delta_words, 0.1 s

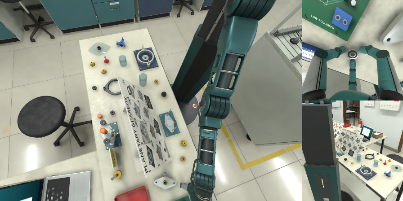R 244 772 -150, 1 100 0, -29 0 96, 40, tips 0 -29 152, 24 14 152, -25 14 152. Base. Camera 787, 6 93 37, 100 -6 0

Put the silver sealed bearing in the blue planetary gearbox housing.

R down 3 tipaway 0 close 3t500503500i499499500m502499500 B500500500
